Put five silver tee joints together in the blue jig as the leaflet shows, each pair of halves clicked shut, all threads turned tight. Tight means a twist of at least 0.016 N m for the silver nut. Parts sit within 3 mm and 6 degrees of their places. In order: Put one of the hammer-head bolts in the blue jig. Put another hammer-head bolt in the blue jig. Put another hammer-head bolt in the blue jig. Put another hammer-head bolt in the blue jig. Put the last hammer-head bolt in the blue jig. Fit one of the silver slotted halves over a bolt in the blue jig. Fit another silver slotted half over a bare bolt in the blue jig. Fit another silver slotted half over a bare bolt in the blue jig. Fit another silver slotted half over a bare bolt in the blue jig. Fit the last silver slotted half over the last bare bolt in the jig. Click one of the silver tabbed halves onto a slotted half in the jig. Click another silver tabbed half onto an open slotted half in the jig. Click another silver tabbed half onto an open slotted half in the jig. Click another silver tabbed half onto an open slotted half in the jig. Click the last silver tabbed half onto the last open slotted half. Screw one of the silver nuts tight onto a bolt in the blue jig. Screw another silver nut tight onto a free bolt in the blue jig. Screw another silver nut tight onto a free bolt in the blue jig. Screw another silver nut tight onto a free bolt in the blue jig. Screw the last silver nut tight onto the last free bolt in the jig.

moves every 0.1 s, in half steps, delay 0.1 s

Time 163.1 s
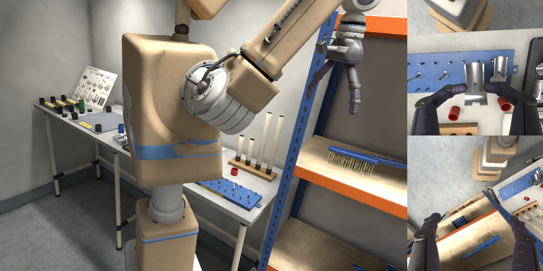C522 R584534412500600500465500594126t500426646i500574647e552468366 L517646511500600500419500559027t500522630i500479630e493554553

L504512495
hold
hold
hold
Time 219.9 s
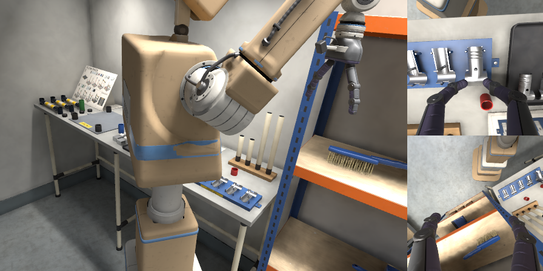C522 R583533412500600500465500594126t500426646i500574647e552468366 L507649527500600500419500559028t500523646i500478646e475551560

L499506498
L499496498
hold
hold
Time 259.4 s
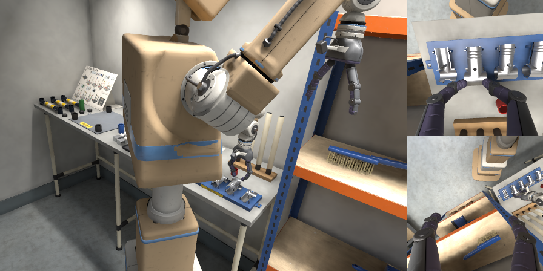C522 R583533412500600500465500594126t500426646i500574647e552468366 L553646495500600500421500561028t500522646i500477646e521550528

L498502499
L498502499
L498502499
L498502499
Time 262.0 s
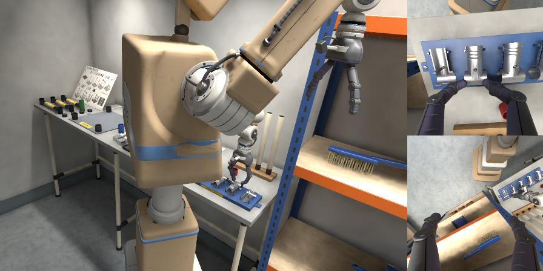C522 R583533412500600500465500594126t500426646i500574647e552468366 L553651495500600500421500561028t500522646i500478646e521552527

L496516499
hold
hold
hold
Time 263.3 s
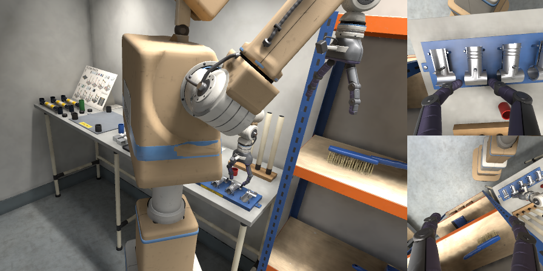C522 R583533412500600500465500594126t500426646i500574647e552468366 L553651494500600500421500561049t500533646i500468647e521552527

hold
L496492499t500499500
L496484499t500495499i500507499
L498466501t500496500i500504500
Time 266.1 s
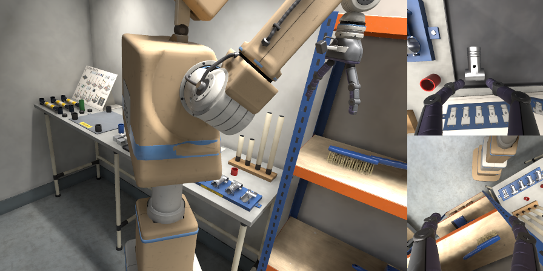C522 R583533412500600500465500594126t500426646i500574647e552469366 L490651563500600500419500559040t500529646i500472646e454539563

L499496498
hold
hold
L501496496
L502496494
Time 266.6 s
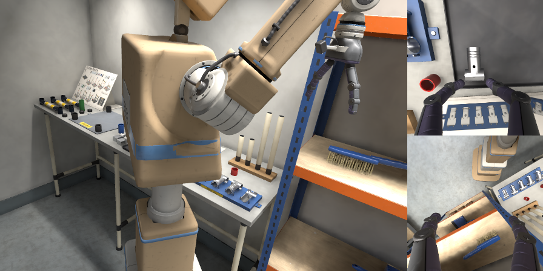C522 R583533412500600500465500594126t500426646i500574647e552469366 L490651563500600500419500559040t500529646i500472646e454539563

Le512498501
hold
hold
hold
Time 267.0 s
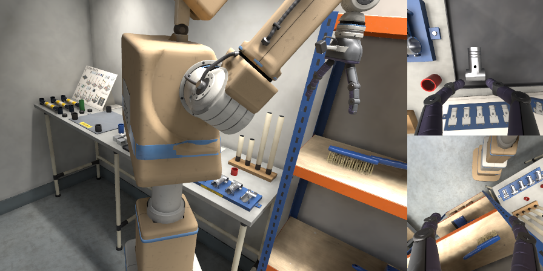C522 R583533412500600500465500594126t500426646i500574647e552468366 L490651563500600500419500559040t500529646i500472646e455539563

L500506500
L500516500
L500522500
L499522498
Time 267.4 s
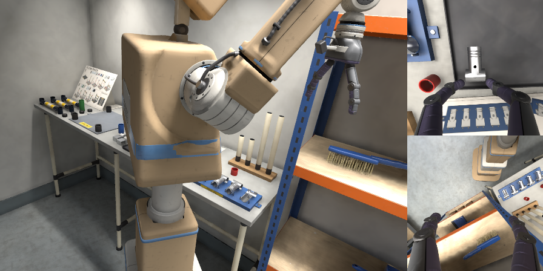C522 R583533412500600500465500594126t500426646i500574647e552468366 L490654563500600500419500559040t500529646i500472646e457541563

L499516498
L499508498
hold
L499498498
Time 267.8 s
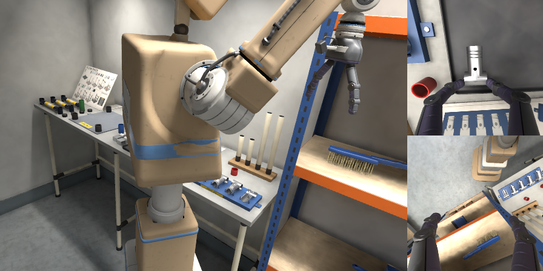C522 R583533412500600500465500594126t500426646i500574647e552468366 L490658563500600500419500559040t500529646i500472646e458542563

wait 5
L496498499
hold
hold
hold
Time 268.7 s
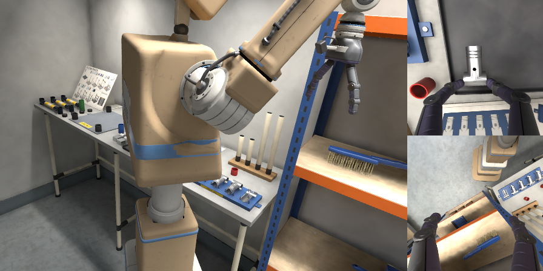C522 R583533412500600500465500594126t500426646i500574647e552468366 L490658564500600500419500559040t500528646i500472646e458542563

Lt500496500
hold
Lt500501500
Lt500496499i500510498
hold
L499496496t500495499i500509498
L499494498t500495499i500508499
Lt500495499i500507499
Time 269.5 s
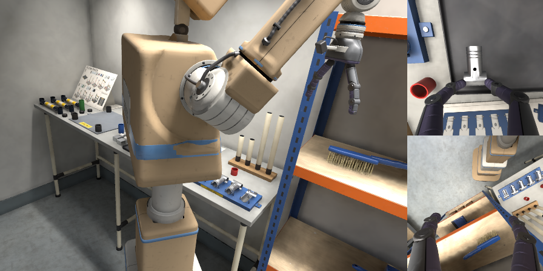C522 R583533412500600500465500594126t500426646i500574647e552468366 L490657563500600500419500559030t500524645i500477645e458542563

L498496499t500495499i500507498
Lt500494499i500508498
Li500510497
Lt500493498i500511497
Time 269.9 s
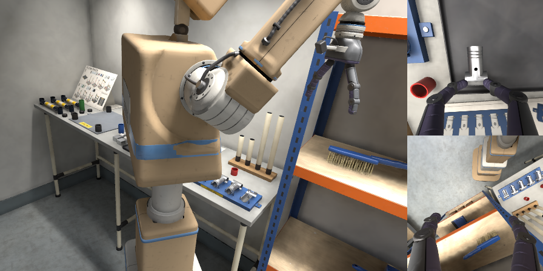C522 R583533412500600500465500594126t500426646i500574647e552468366 L490657564500600500419500559028t500523645i500478646e458542563

Lt500492497i500512496
L499490498t500491497i500513496
L499478498t500490497i500515495
L499460496t500489496i500516494
L502442494
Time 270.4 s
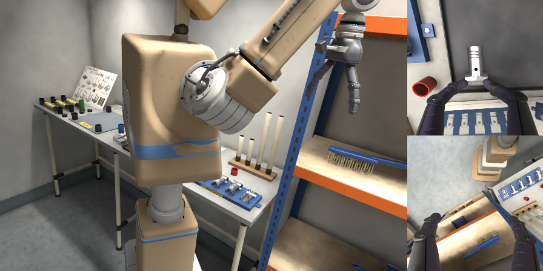C522 R583533412500600500465500594126t500426646i500574647e552468366 L490654564500600500419500559028t500523645i500479646e455540563

L513432485t500487496i500518493
L531426469t500486495i500520492
L551440452
L569466438
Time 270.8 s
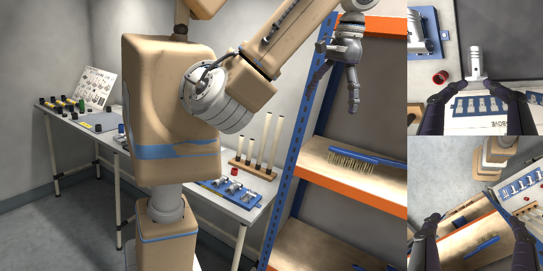C522 R583533412500600500465500594126t500426646i500574647e552468366 L495640559501600500419500558028t500523645i500479646e454536564

L577488430e591510502
L579498424
L577498424
L573496423500498500500
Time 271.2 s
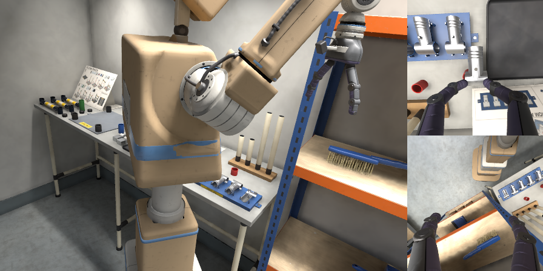C522 R584534412500600500465500594126t500426646i500574647e552469366 L511638545500600500419500559028t500523645i500479646e474538563

L574492421
L571490422
L575490423498498499500e597508456
L573492425e592502451
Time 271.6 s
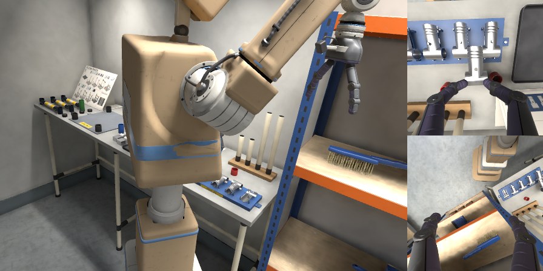C522 R583533412500600500465500594126t500426646i500574647e552468366 L527638528500600500418500558028t500523645i500479646e494541556

L575492423
L573496425
L571496422501502498500
L569496422
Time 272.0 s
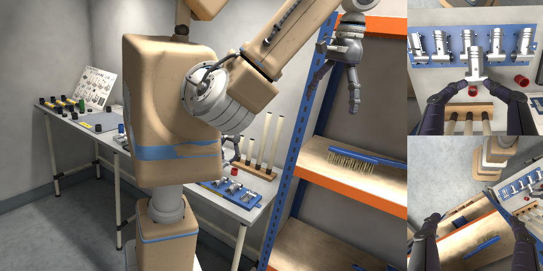C522 R583533412500600500465500594126t500426646i500574647e552468366 L544637512500600500418500557028t500523645i500479646e512543542

L568496419
L566494419500502500500
L562498420
L557504422
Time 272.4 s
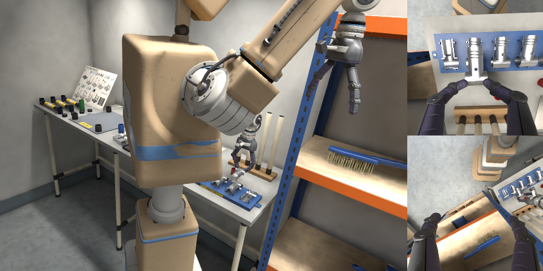C522 R583533412500600500465500594126t500426646i500574647e552468366 L559637495499600500419500558028t500523645i500479646e525544524

L542518439
L524534465
L508538486
L501528498
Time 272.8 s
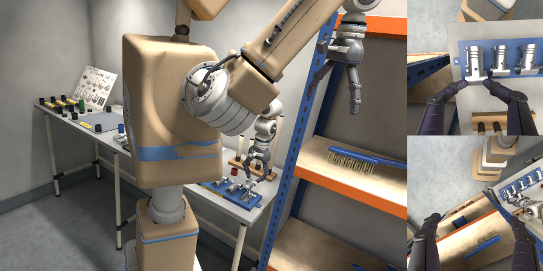C522 R584534411500600500465500594126t500426646i500574647e552468366 L567643484499600500419499558028t500523645i500479646e529548511

L498516501
hold
L496498501501500498500
hold
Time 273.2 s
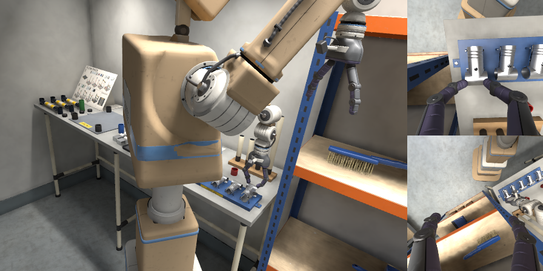C522 R583533412500600500465500594126t500426646i500574647e552468366 L568646484500600500419500558028t500523645i500479646e529550510

hold
L498498499
hold
L499500498500502500500
L501498498
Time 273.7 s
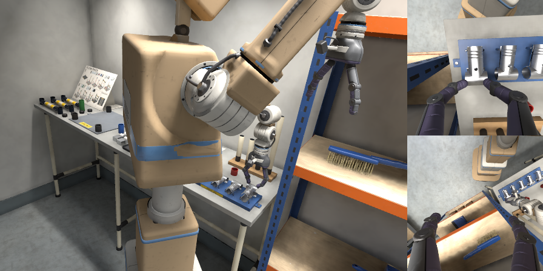C522 R584533412500600500465500594126t500426646i500574647e552468366 L568646483500600500419500559028t500523645i500479646e529550510

L499498498
L498500499
L496504499
L496504501
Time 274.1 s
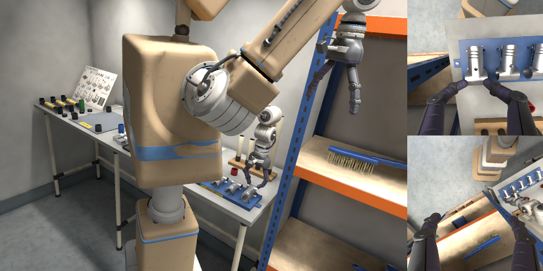C522 R584533412500600500465500594126t500426646i500574647e552468366 L568647483500600500419500559028t500523645i500479646e529551509

hold
L498500501
hold
L496500499
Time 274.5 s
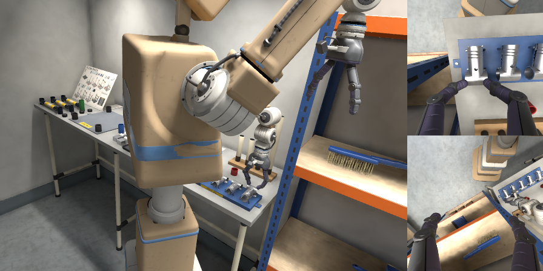C522 R584533412500600500465500594126t500426646i500574647e552468366 L568648483500600500419500559028t500523645i500479646e529551509

hold
L496500499
L498500501
L498502501
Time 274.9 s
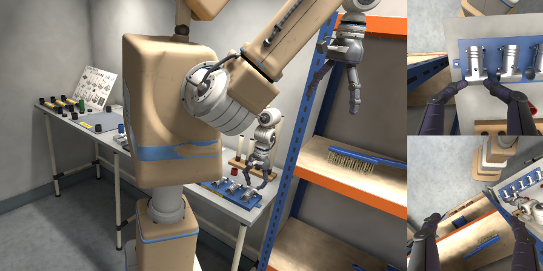C522 R584533412500600500465500594126t500426646i500574647e552468366 L568649483500600500419500559028t500523645i500479646e529552508

L496504501
L496506499
L496506499
L496504499
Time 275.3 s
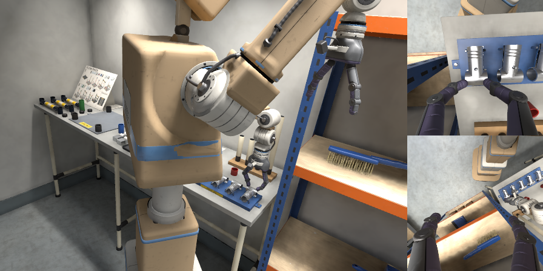C522 R584533412500600500465500594126t500426646i500574647e552468366 L568650483500600500419500559028t500523645i500479646e529553507

L496502501
hold
L496496501
hold
hold
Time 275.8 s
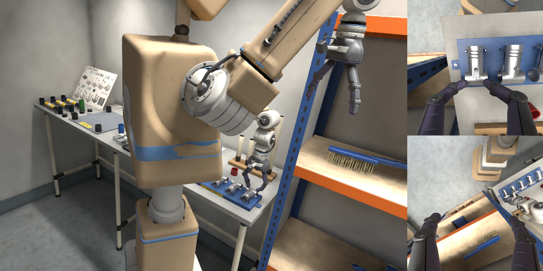C522 R584533412500600500465500594126t500426646i500574647e552468366 L568651483500600500419500559028t500523645i500479646e529553507

hold
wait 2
L498500499
L498506499
L496510499
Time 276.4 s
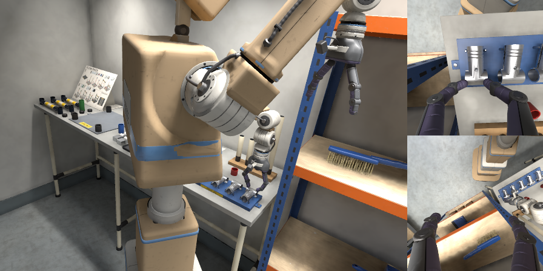C522 R583533412500600500465500594126t500426646i500574647e552468366 L568651483500600500419500559028t500523645i500479646e529553507

L496512499
L494512500
L494514500
L494516500
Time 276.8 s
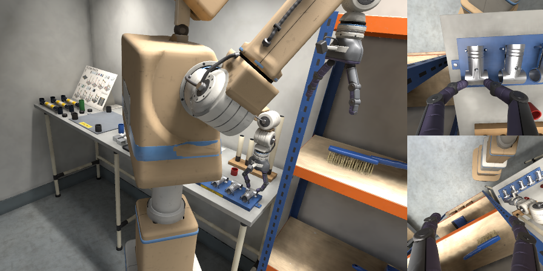C522 R583533411500600500465500594126t500426646i500574647e552468366 L568651483500600500419500559029t500524645i500479645e529553506

hold
hold
hold
L494504500t500487496i500517494
L494494500t500494499i500507498
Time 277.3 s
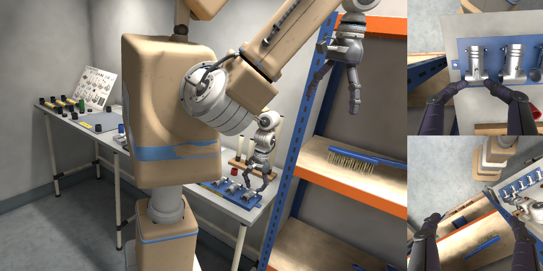C522 R583534411500600500465500594126t500426646i500574647e552469367 L568652483500600501419500559029t500524645i500479645e529553506

L496492501t500504501i500495501
Lt500509501i500489502
Lt500510501i500487502
Li500491501
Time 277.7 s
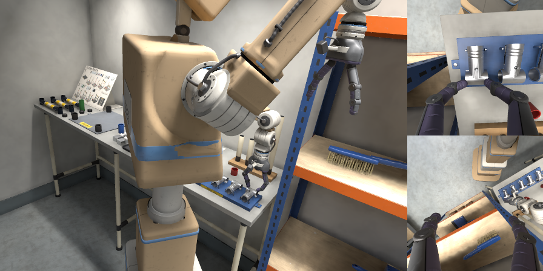C522 R584533412500600500465500594126t500426646i500574647e552468366 L568651483500600500419500559039t500529646i500473646e529553507

Lt500502500i500497500
hold
Lt500499500
hold
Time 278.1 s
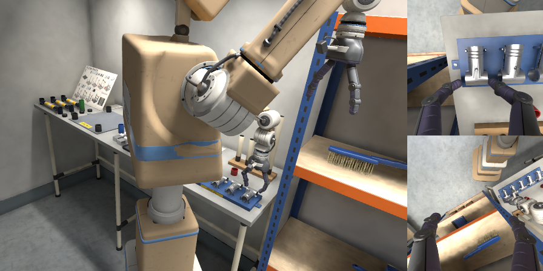C522 R584533412500600500465500594126t500426646i500574647e552468366 L568651483500600500419500559049t500533646i500468647e529553507

hold
hold
L493496502
hold
hold
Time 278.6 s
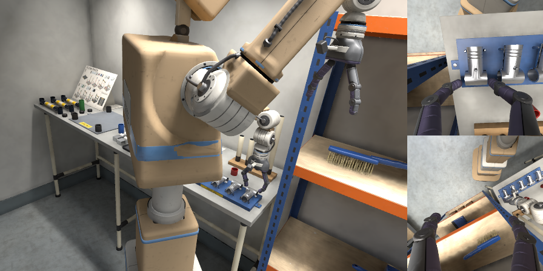C522 R584533412500600500465500594126t500426646i500574647e552468366 L568651483500600500419500559048t500533646i500468647e529553508

hold
L496488501
L496476501
L498464501
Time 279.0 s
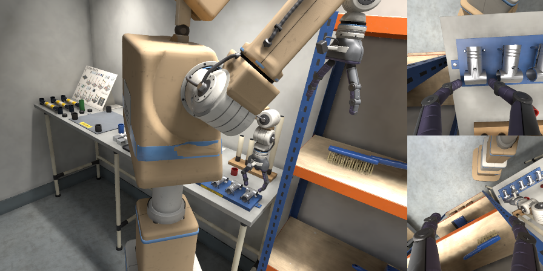C522 R584533412500600500465500594126t500426646i500574647e552468366 L568649484500600500419500559048t500533646i500468647e529552509

L498460501
L496466499
L496476501
L498486501
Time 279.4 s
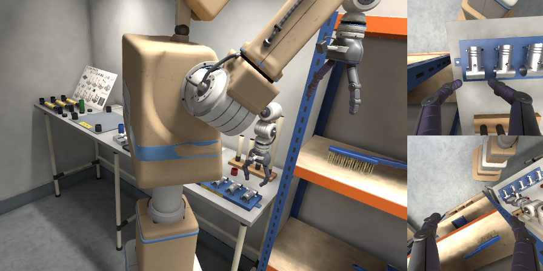C522 R583533412500600500465500594126t500426646i500574647e552468366 L568642484501600500419500559048t500533646i500468647e529548512

L496494499
hold
hold
hold
R496492499 L498492499e495516495
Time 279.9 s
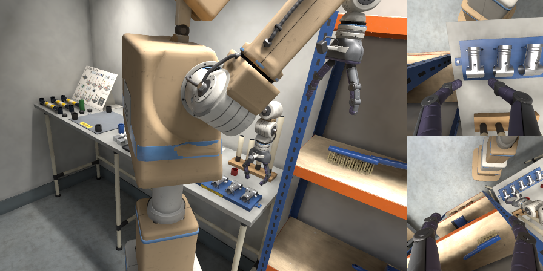C522 R584533412500600500465500594126t500426646i500574647e552468366 L568641484500600500419500559048t500533646i500468647e529548512

R496486499e498486506 L498484499e487532494
R496486501e498486506 L496486501e486534492
Re502496507 L493494502e490528491
Le495514495
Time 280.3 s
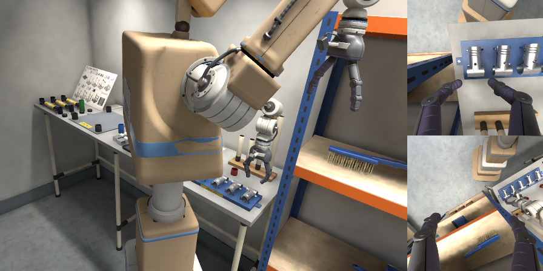C522 R583531412500600500465500594126t500426646i500574647e551466366 L568639484500600500419500559048t500533646i500468647e526554511

hold
L498496499500500500500
hold
hold
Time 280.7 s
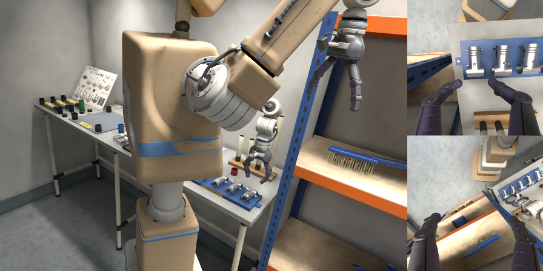C522 R584531412500600500465500594126t500426646i500574647e552466366 L568639484500600500419500559048t500533646i500468647e526555511

B497502498
B493505496
R492496500 B490507495
B486509493
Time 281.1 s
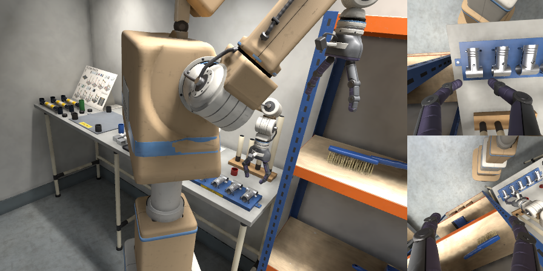C522 R581531411500600500466500594126t500426646i500574647e548466366 L566639483500600500420500560048t500533646i500468647e524555512

B481512490
B478515488
B475517486
B471520484
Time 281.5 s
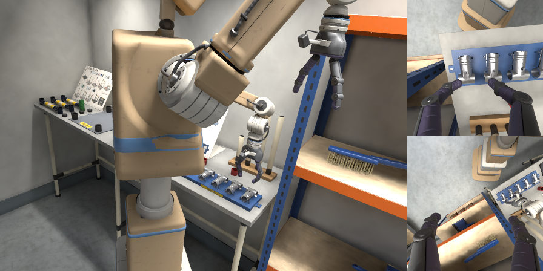C522 R569531410500600500469500595126t500426646i500574647e535466366 L557639483500600500422500563048t500533646i500468647e516555513

B467522483
B464524481
B461527479
B458529478
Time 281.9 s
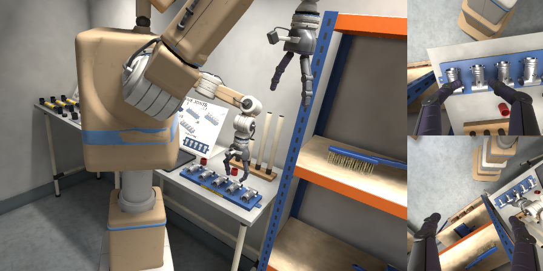C522 R550531410500600500475500597126t500426646i500574647e514466368 L542639483500600500426500567048t500533646i500468647e504555515

B454531476
B453532475
B451534473
B448537471
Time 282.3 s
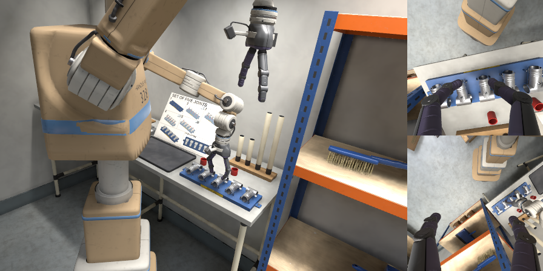C522 R525531411500600500482500598126t500426646i500574647e485466372 L523639485500600500431500572048t500533646i500468647e486555519

B447537471
B446538471
B443540470
B442540469
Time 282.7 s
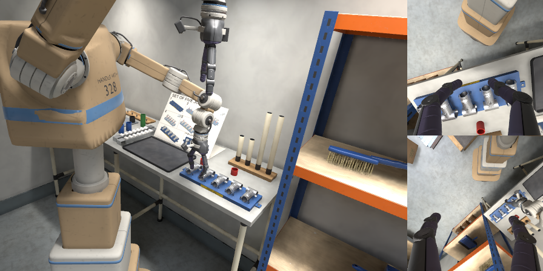C522 R496531415500600500491500600126t500426646i500574647e453466380 L500639489500600500438500578048t500533646i500468647e467555526

B441541468
B441542468
B440542467
B439543467
